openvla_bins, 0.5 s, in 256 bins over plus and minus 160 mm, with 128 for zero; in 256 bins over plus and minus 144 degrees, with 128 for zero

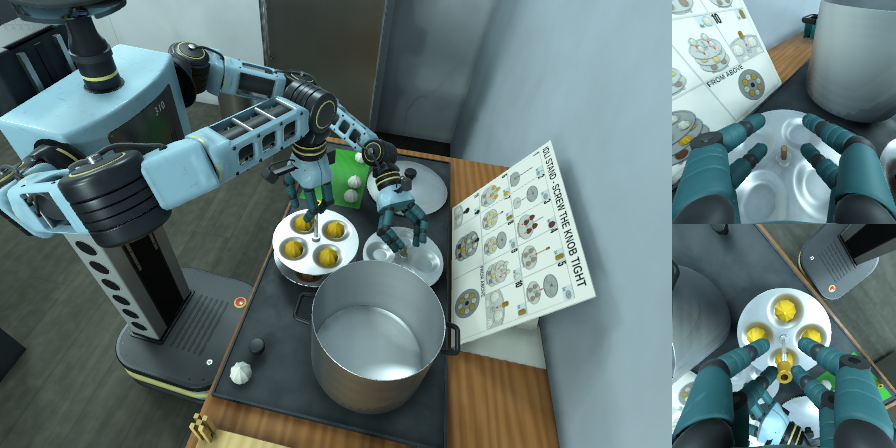R -54 -36 767, -5 67 74, -56 -63 54, 28, tips 18 -22 131, 19 22 131, -19 15 134, -19 -14 134. L 164 41 874, 27 94 -20, -94 21 -26, 37, tips 19 27 131, 19 -27 131, -19 -27 131, -19 27 131. Base. Camera 1556, 5 -67 -74

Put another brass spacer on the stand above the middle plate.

127 133 132 128 128 128 64 128 128 128 128 128 128 128 128 128 128 128 128 128 128 128 128 128 128 85 128 128 128 128 128 128 128 128 128 128 128 128 128 128 128
